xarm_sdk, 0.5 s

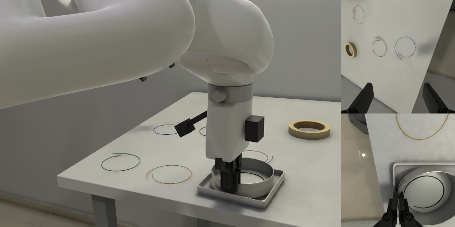R 639 -194 46, 0 0 -100, 77 64 0, 3. L 651 287 160, 34 -24 -91, -73 54 -42, 89. Camera 348 -765 372, 29 91 -30, 95 -32 -5
right.set_servo_cartesian([639.4, -194.1, 45.8, -179.8, 0.0, 130.0])
right.set_gripper_position(32)
left.set_servo_cartesian([650.6, 287.3, 160.2, -155.2, 0.2, -126.0])
left.set_gripper_position(847)

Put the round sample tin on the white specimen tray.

right.set_servo_cartesian([639.5, -194.0, 57.0, -179.9, 0.1, 130.0])
right.set_gripper_position(191)
left.set_servo_cartesian([650.6, 287.4, 160.1, -155.2, 0.2, -126.1])
